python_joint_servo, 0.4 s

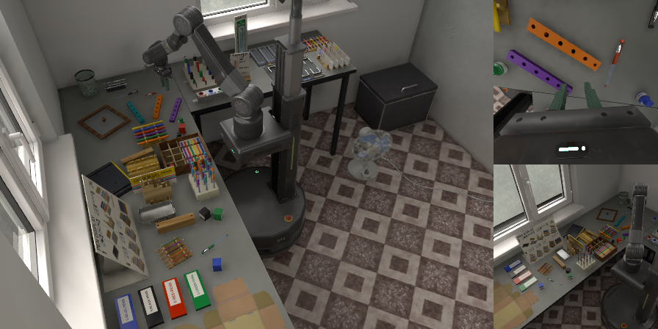R joints 55 48 78 0 54 -65, 321 -487 103, 0 1 -100, 18 -98 -1, 33. Torso joints 415. Base. Camera 735 1463 1514, -28 -63 -72, -90 43 -2
arm.servo_j([0.960, 0.840, 1.360, 0.001, 0.945, -1.137])
arm.gripper.move(0.033)
torso.move(0.415)
base.move(0.000, 0.000, 0.000)

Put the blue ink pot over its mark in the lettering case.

arm.servo_j([1.091, 0.977, 1.065, 0.003, 1.097, -1.165])
